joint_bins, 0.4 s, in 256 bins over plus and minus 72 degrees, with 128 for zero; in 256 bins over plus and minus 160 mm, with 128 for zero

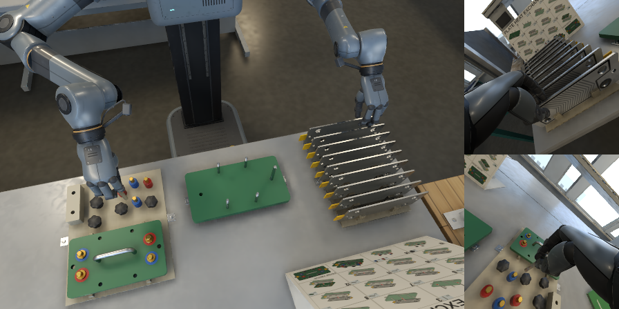R joints 17 69 -27 119 38 -62 49, 587 -298 150, 9 0 -100, 100 0 9, 0, tips 17 39 123, 24 51 124, 6 56 125, -13 48 121. L joints -18 51 8 121 41 -56 17, 491 436 89, 11 0 -99, -99 0 -11, 16, tips 16 -31 124, 25 -63 125, 6 -63 124, -13 -40 67. Torso joints 627. Base. Camera 942 -108 803, -50 14 -86, 24 97 2

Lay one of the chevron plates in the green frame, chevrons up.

148 107 108 126 112 110 141 0 128 128 128 128 128 128 128 127 128 128 128 128 128 128 128 128 128 128 128 0 128 123 128 127 134 128 128 132 129 128 128 128 127 128 128 128
